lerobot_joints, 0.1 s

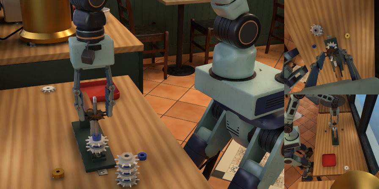R joints 3 26 12 95 -6 59 -66, 533 57 157, 0 0 -100, 98 -22 0, 55. Torso joints 328. Base. Camera 861 851 592, -46 -78 -42, -86 51 0
{"j1.pos": 3.0, "j2.pos": 26.4, "j3.pos": 12.4, "j4.pos": 94.9, "j5.pos": -6.4, "j6.pos": 59.5, "j7.pos": -65.9, "grip.pos": 40, "t1.pos": 328.4, "forward.pos": 0.0, "left.pos": 0.0, "turn_left.pos": 0.0}

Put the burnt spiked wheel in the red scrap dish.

{"j1.pos": 3.4, "j2.pos": 23.5, "j3.pos": 12.9, "j4.pos": 90.7, "j5.pos": -5.6, "j6.pos": 66.6, "j7.pos": -66.7, "grip.pos": 33, "t1.pos": 328.4, "forward.pos": -0.2, "left.pos": 0.1, "turn_left.pos": 0.0}
